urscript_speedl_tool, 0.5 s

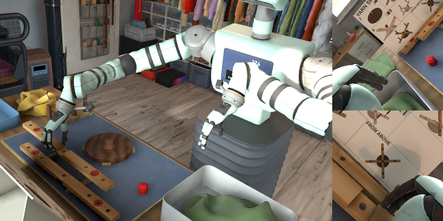R -302 610 854, 7 100 -5, -64 0 -77, 26, tips 13 19 104, 18 57 105, 3 58 105. L 176 474 755, 0 100 0, 67 0 74, 81, tips 13 10 103, 18 -89 104, 3 -90 105. Base. Camera 678, 4 46 89, 100 -9 0

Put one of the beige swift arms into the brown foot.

speedl(in_tool([0.032, -0.063, -0.079, 0.02, -0.01, -0.31]), a=5) # right
rq_move(219) # right
set_thumb([0.000, 0.000, 0.000]) # right
set_index([0.000, 0.000, 0.000]) # right
set_middle([0.000, 0.000, 0.000]) # right
speedl(in_tool([0.000, 0.000, 0.000, 0.00, 0.00, 0.00]), a=5) # left
rq_move(0) # left
set_thumb([0.000, 0.000, 0.000]) # left
set_index([0.000, 0.000, 0.000]) # left
set_middle([0.000, 0.000, 0.000]) # left
set_base([0.000, 0.000, 0.000])
